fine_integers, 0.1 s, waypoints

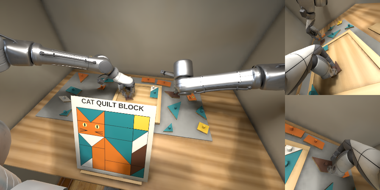R 679 -108 63, 0 1 -100, 94 -34 0, 11, tips 15 31 134, 17 71 136, 6 47 80, -11 43 71. L 596 172 50, 0 0 -100, -18 98 0, 1, tips 16 -38 134, 17 -62 136, 7 -47 79, -11 -44 70. Base. Camera 136 13 541, 69 11 -71, 16 -99 0
67888,-10810,6283,-25663,-18004,-58,1141,1538,3117,13399,1684,7050,13592,634,4705,8012,-1069,4332,7128,59633,17223,4959,2759,-31283,12,55,1637,-3752,13445,1711,-6151,13599,686,-4705,7851,-1058,-4365,6984,0,0,0

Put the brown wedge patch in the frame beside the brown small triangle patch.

67839,-10723,6364,-25615,-18123,-38,1154,1510,3061,13401,1669,7026,13585,620,4680,7996,-1070,4354,7118,59645,17273,4932,2884,-31241,-35,0,1737,-4852,13145,1824,-5250,13270,688,-4711,7380,-1058,-4365,6561,0,4,5
